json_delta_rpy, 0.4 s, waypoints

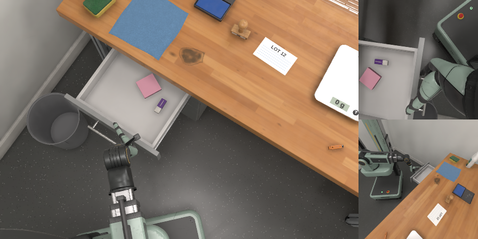R 61 547 103, -17 81 -56, 30 -50 -82, 63, tips 15 -7 125, 14 99 126, 7 44 74, -10 40 66. Camera 207 233 1491, 4 23 -97, 98 -21 -1

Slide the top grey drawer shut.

{"arm": {"position": {"x": 27.7, "y": 39.2, "z": -4.6}, "rotation": {"roll": 1.6, "pitch": -14.8, "yaw": 4.6}, "thumb": {"thumb_x": 0.1, "thumb_y": 0.2, "thumb_z": 0.0}, "index": {"index_x": 2.4, "index_y": 2.3, "index_z": -0.3}, "middle": {"middle_x": 0.0, "middle_y": 0.1, "middle_z": -0.4}, "ring": {"ring_x": -0.1, "ring_y": 0.7, "ring_z": -0.7}}}
